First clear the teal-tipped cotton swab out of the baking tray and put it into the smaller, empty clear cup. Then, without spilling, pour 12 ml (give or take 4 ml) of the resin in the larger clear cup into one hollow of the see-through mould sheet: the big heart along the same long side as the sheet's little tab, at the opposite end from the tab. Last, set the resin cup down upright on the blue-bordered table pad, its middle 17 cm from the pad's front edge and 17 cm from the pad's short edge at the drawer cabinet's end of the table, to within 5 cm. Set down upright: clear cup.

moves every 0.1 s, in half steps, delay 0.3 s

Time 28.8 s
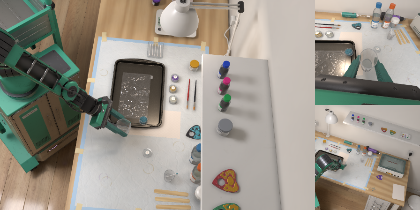C561 R493887429571568483476500403048e385752442

hold
hold
R496498488498504499500
R495498471498508499500
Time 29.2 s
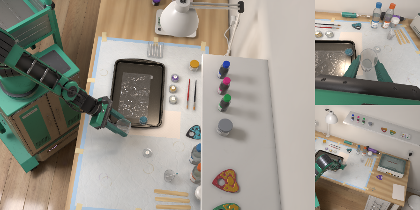C561 R493887429571568483476500403048e385752442

R491500450500512500500
R487500430500516500500
R481502413500522500500
R478506399500524500500e503534443
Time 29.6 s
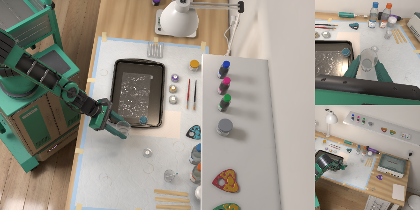C561 R493887425571568480473500404048e385752442

R481514399498522499500e503542431
R479522397498520499500
R483528407500514500500
R484534419500510500500
